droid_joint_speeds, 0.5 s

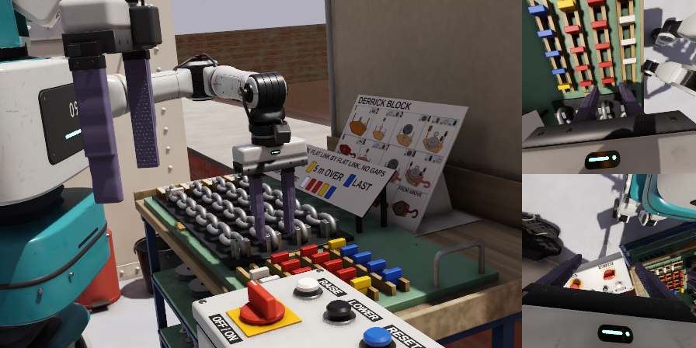R joints 144 58 -101 121 -47 104 -114, 290 -236 328, 0 0 -100, 0 100 0, 128. L joints 93 55 -94 117 -89 89 0, 401 228 96, -1 0 -100, -88 -47 0, 48. Torso joints 381. Base. Camera 470 -797 454, -8 97 -24, 99 7 -8

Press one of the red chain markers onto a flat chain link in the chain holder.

[0.00, 0.00, 0.00, 0.00, 0.00, 0.00, 0.00, 0.00, -0.05, -0.06, -0.03, -0.04, -0.06, -0.05, 0.02, 0.63, 0.000, 0.000, 0.000, 0.000]
